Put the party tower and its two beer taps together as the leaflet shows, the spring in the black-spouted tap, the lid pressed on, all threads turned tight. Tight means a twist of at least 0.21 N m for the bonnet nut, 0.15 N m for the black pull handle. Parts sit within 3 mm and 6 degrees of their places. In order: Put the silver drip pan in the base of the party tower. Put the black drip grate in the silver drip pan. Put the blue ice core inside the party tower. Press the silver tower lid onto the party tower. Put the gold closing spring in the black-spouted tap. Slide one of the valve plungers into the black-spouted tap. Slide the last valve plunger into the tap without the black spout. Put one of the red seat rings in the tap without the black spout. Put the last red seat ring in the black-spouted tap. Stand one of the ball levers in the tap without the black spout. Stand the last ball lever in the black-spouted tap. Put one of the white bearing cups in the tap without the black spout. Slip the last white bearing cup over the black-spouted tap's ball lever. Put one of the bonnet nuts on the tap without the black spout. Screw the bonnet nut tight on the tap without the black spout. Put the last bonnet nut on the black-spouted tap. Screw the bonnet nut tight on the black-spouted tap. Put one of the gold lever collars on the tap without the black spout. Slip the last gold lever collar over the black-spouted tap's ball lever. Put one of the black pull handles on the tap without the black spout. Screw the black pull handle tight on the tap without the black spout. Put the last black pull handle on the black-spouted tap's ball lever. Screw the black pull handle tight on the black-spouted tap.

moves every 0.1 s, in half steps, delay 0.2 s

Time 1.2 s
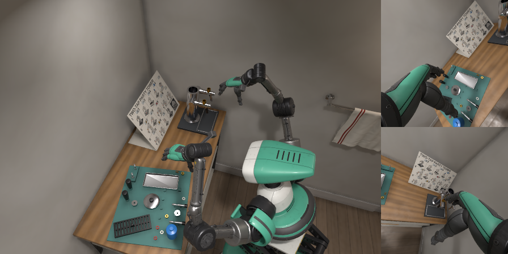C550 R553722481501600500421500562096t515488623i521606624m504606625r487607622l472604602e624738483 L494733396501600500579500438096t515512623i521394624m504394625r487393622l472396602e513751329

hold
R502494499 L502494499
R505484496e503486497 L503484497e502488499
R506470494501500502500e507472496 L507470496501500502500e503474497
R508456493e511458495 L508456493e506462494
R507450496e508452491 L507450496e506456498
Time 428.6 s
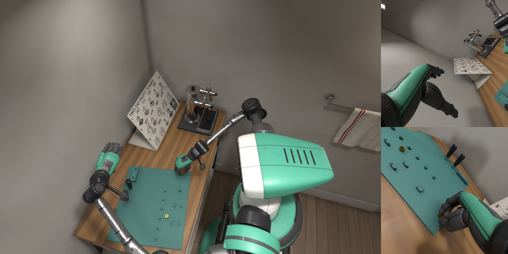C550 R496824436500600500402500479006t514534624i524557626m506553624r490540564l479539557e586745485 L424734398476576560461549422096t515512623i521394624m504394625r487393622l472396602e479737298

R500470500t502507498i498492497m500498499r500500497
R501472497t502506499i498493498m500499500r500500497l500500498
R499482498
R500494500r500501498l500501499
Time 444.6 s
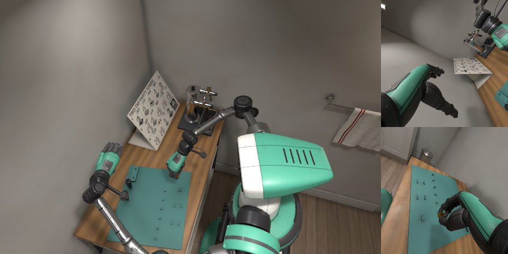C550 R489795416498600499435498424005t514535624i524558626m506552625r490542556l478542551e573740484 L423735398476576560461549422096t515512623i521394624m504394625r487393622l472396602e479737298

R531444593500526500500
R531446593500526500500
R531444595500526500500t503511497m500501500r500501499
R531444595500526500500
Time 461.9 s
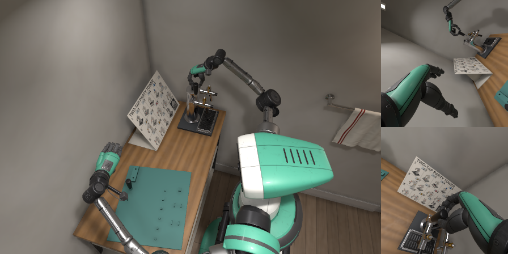C550 R514733522500600499407500537020t515530624i524565625m506564625r490543556l478542551e602728484 L424734398476576560461549422096t515512623i521394624m504394625r487393622l472396602e479737298

R562490592502504499500
R554502580500504500500
R542512560500504500500
R525520534
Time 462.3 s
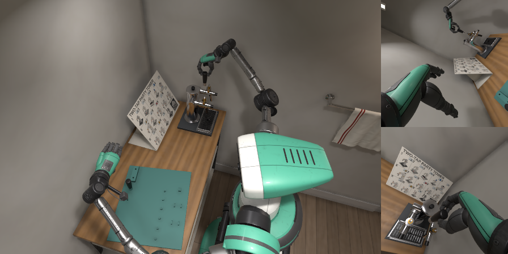C550 R527730541500600500408500540020t515530624i524565625m506564625r490543556l478542551e599727484 L424734398476576560461549422096t515512623i521394624m504394625r487393622l472396602e479737298

R510522514
R503518501
R502510499
R500504500
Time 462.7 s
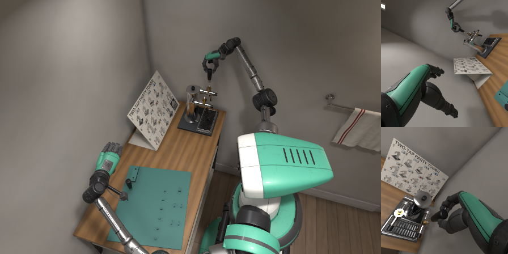C550 R533734550500600499409500542020t515530624i524565625m506564625r490543556l478542551e598727485 L423735398476576560461549422096t515512623i521394624m504394625r487393622l472396602e479737298

hold
hold
hold
hold
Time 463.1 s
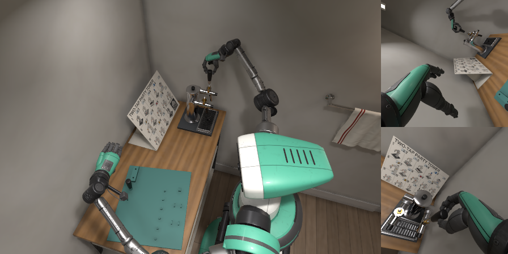C550 R533735550500600500409500542020t515530624i524565625m506564625r490543556l478542551e599728484 L424734398476576560461549422096t515512623i521394624m504394625r487393622l472396602e479737298

hold
R501500497
R502504499
R502506499
R502506499
R502504499
R502504499
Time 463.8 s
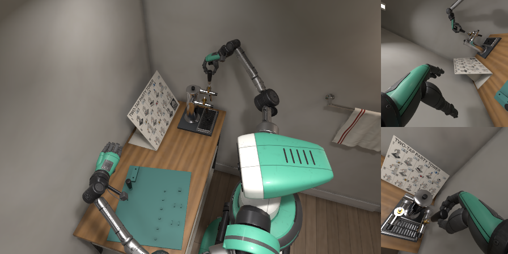C550 R533736550500600500409500542020t515530624i524565625m506564625r490543556l478542551e600728484 L424734398476576560461549422096t515512623i521394624m504394625r487393622l472396602e479737298

hold
hold
hold
hold
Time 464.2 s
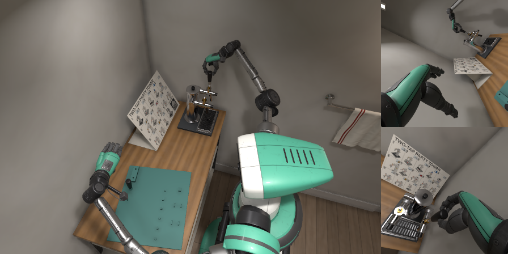C550 R533737550500600500409500542020t515530624i524565625m506564625r490543556l478542551e601728484 L423734398476576560461549422096t515512623i521394624m504394625r487393622l472396602e479737298

hold
R500500500
hold
R500502500
R500504500
R500506500
R499504498
R499502498
R502502499
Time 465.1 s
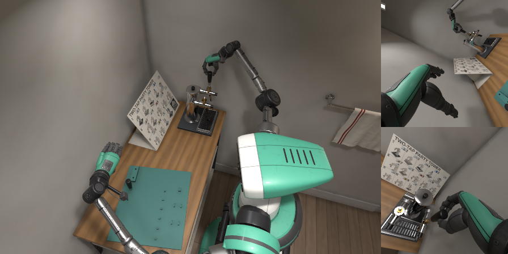C550 R533738550500600500409500542020t515530624i524565625m506564625r490543556l478542551e602728484 L423734398476576560461549422096t515512623i521394624m504394625r487393622l472396602e479737298

R503504501
R502506499
R500508500
R500508500
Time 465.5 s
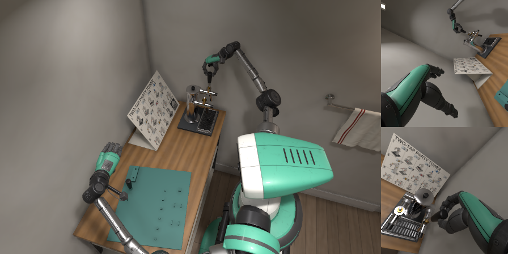C550 R533739550500600500409500542020t515530624i524565625m506564625r490543556l478542551e602728484 L423734398476576560461549422096t515512623i521394624m504394625r487393622l472396602e479737298

R500506500
hold
hold
R500498500m500495498
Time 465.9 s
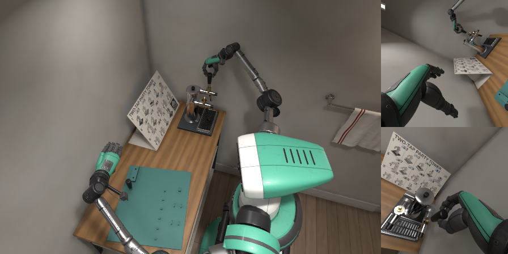C550 R533741550500600500409500542020t515530624i524565625m506564625r490543556l478542551e603728483 L423734398476576560461549422096t515512623i521394624m504394625r487393622l472396602e479737298

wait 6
Rt501510498i499496499m500497499
Rt500501500i500499500m500499500
Rt500499500i500501500m500501500
Rt500499500i500502500m500502500
Rt500499500i500502500m500503500
R500500500t500498500i500503500m500503500
Rt500497499m500503500
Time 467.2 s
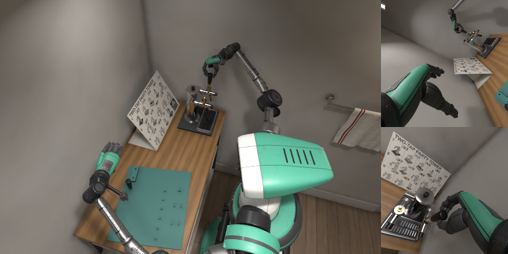C550 R533741550500600500409500542024t515526625i524565625m506564625r490543556l478542551e603728483 L423734398476576560461549422096t515512623i521394624m504394625r487393622l472396602e479737298

hold
Rt500499500m500502500r500499502l500499502
Ri500501500r500499504l501498503
R503500491i499501500r500497505l501498505
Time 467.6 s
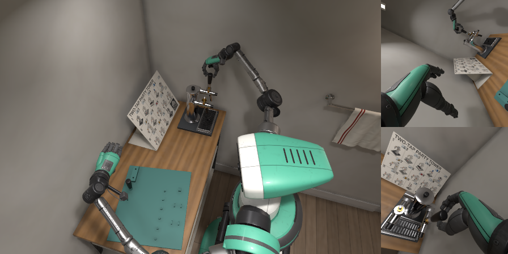C550 R533741550500600500409500542029t515524624i524568625m506568625r490543556l478542551e603728483 L423734398476576560461549422096t515512623i521394624m504394625r487393622l472396602e479737298

R510502472m500501500r500499506l500499503
R518502471l500500502
R521500502r500500504l500500502
R521500527m500494499
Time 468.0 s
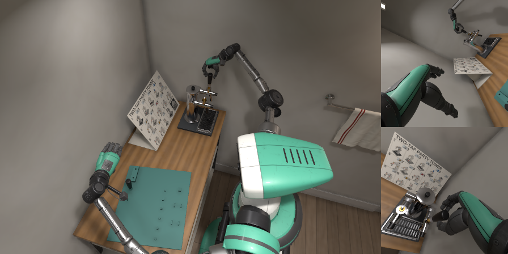C550 R534741548500600500409500542031t515523625i524569625m506570625r490540561l478539555e606728483 L423735398476576560462549422096t515512623i521394624m504394625r487393622l472396602e479737298

R526502536m500491499r500500502
R511502536m500492499l501500502
R473502535i499493499
R445500519i499492499m500501500
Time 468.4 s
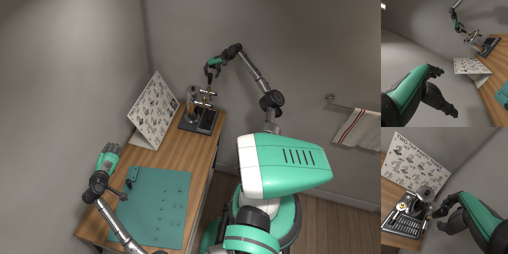C550 R536741550499600500409500541035t515523625i525576626m506571626r490540565l478539557e606728483 L423735398476576560462549422096t515512623i521394624m504394625r487393622l472396602e479737297

R455500491i500498500
R476498470t500501500
R480498462t504504499i500501500
R490498461t509506500i500501500
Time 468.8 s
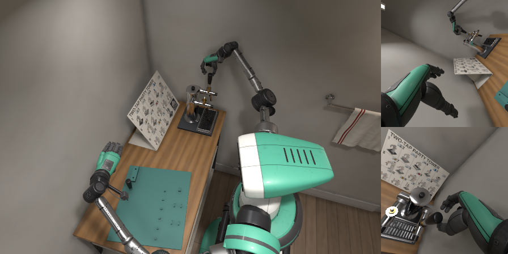C550 R531742554500600499409500542033t511520625i524568625m506569625r490540566l479539559e597728485 L424735399476576560461549422096t515512623i521394624m504394625r487393622l472396602e479737298

R524498461t511510499
R547498475t509512499
R544498507t502504499
R531500532t498499500
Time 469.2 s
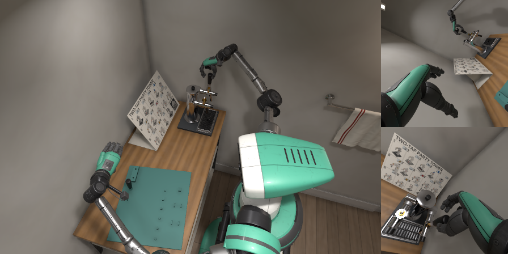C550 R531742547500600500409500542032t515522624i524569625m506570625r490540566l479539559e605728483 L424734398476576560461549422096t515512623i521394624m504394625r487393622l472396602e479737298

R529502541
R512502538t498498501m500493498
R471502534i498493499m500497499
R445500517i499492499m500499500
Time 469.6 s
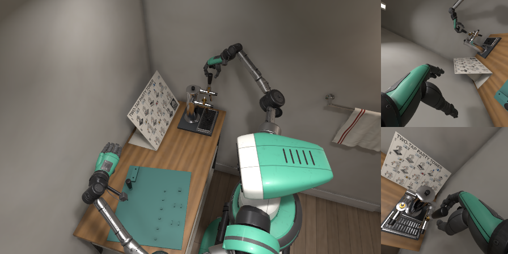C550 R537741550499600500409499541033t516525624i525576626m506571626r490540566l479539559e606727483 L423735398476576560462549422096t515512623i521394624m504394625r487393622l472396602e479737297

R455500489i500498500m500501501
R476498470
R480498462i500502500m500501500
R490498461t508505500i500501500
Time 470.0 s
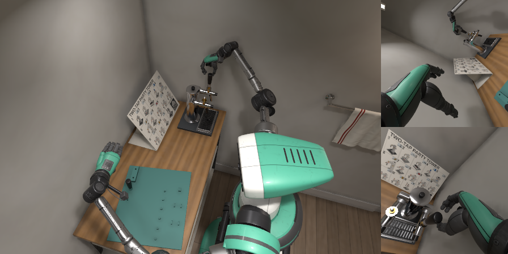C550 R531742554500600499409500542033t511520625i524568625m506569625r490540566l479539559e597729485 L424735399476576560461549422096t515512623i521394624m504394625r487393622l472396602e479737298

R523498459t511510499
R545500476t509512499
R545500509t502504499
R531500532t498499500
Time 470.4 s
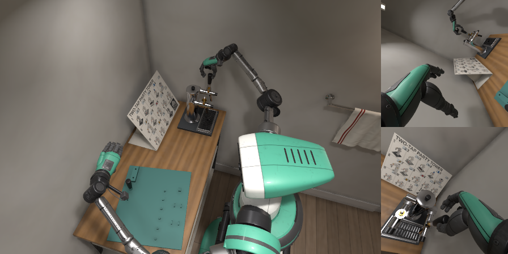C550 R531741547500600500409500542033t515522625i524570625m506570625r490540566l479539559e605728483 L424734398476576560461549422096t515512623i521394624m504394625r487393622l472396602e479737298

R529502541m499494498
R511502536m499493499
R470502532i498493499
R445500517i498492499m500500501
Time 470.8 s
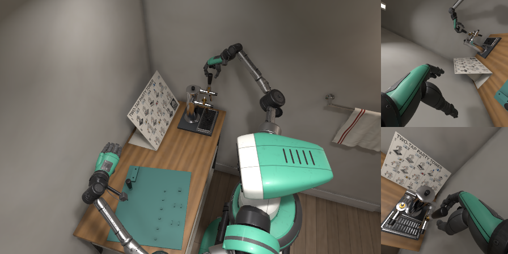C550 R537741550499600500409499541033t516525624i525576626m506572625r490540566l479539559e606727483 L423735398476576560462549422096t515512623i521394624m504394625r487393622l472396602e479737297

R455498491i500498500
R477498472
R480498462i501502500
R490498459500500500500t508505500i500501500
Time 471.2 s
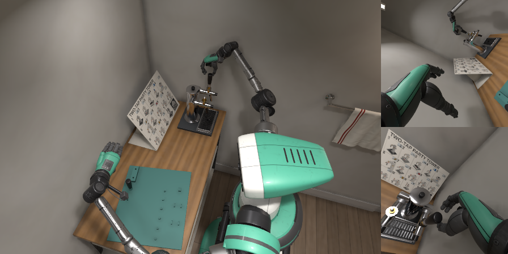C550 R531742554500600499409500542033t512520624i523568625m506569626r490540566l479539559e597729485 L424735399476576560461549422096t515512623i521394624m504394625r487393622l472396602e479737298

R522498457t511509500
R547498475t510512499e566490482
R545498509t502504500
R531500532t498500500m500498499
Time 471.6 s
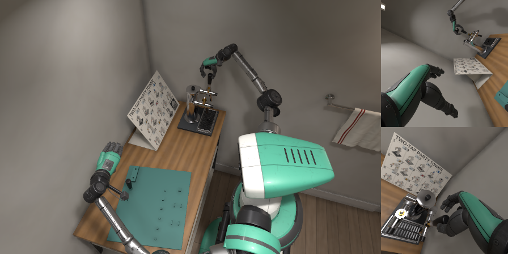C550 R530742548500600500409500542036t512518625i524570625m506570626r490540566l479539559e605727483 L424734399476576560461549422096t515512623i521394624m504394625r487393622l472396602e479737298

R529504539t497498500m500493497
R511502536t498498500m500493497
R470502532i498493499m500497499
R445500517i499492499m500500501
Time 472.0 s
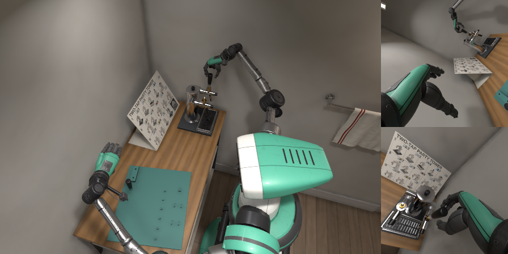C550 R537741550500600500409500541033t516525624i525576626m506571626r490540566l479539559e606727483 L423735398476576560462549422096t515512623i521394624m504394625r487393622l472396602e479737297

R455500491i500498500m500501501
R477498472
R480498462t504504500i500501500m500501500
R490498459t508506500i500501500
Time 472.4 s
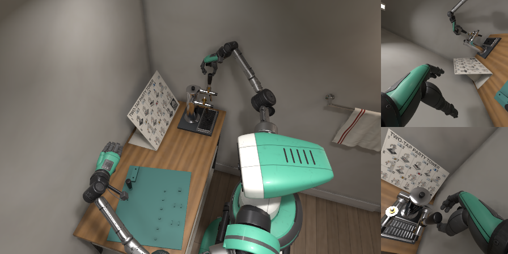C550 R531742555500600499409500542032t514521624i523568625m506569625r490540566l479539559e597729485 L424734399476576560461549422096t515512623i521394624m504394625r487393622l472396602e479737298

R523498459t511510500
R547500475t509512499
R545498509t502504500
R531500532t498499500
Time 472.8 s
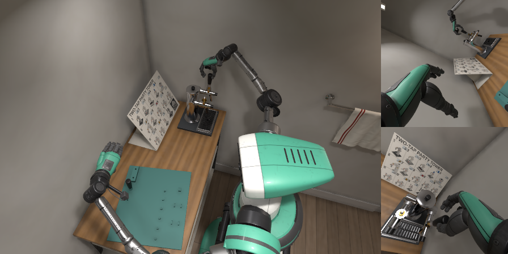C550 R531741547500600500409500542033t515522625i524569625m506570625r490540566l479539559e605728483 L424734398476576560461549422096t515512623i521394624m504394625r487393622l472396602e479737298

R529502539m499493498
R516502526m499493498
R486502502t499499500i498493499
R467500487i498491499m500500501
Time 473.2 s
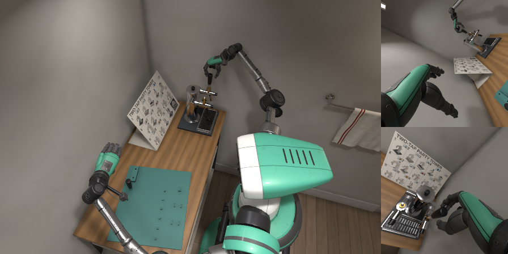C550 R536741550500600500409500541033t517525624i525574626m507573626r490540566l479539559e606727483 L423735398476576560462549422096t515512623i521394624m504394625r487393622l472396602e479737297

R472498485i499492499
Ri500497500
Ri501501500
hold
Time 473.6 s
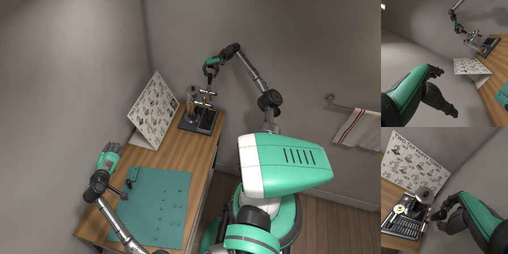C550 R533742550500600500409500542029t515524624i523568625m506569625r490540566l479539559e604728483 L424734398476576560461549422096t515512623i521394624m504394625r487393622l472396602e479737298

hold
R508498479i500501500
R514498464
R519498486
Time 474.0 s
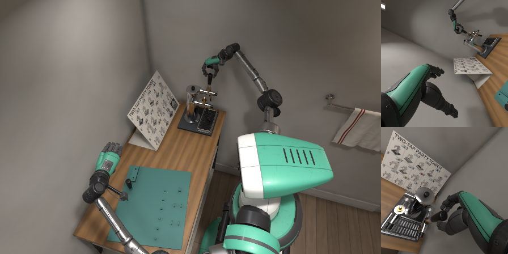C550 R533742550500600500409500542030t515524624i524569625m506570626r490540566l479539559e604728483 L424734398476576560461549422096t515512623i521394624m504394625r487393622l472396602e479737298

R520500519m500496498
R524502539m500492497
R523502541m500492497
R488502535m500494498
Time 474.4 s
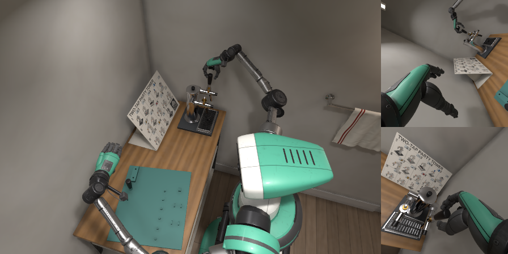C550 R535741548500600500409500541034t515524624i524570625m507576627r490540566l479539559e608727482 L423734398476576560462549422096t515512623i521394624m504394625r487393622l472396602e479737297

R449500526i498492499m500500501
R446500500i499496500
R467500475i500499500m500502501
R478498463i500501500
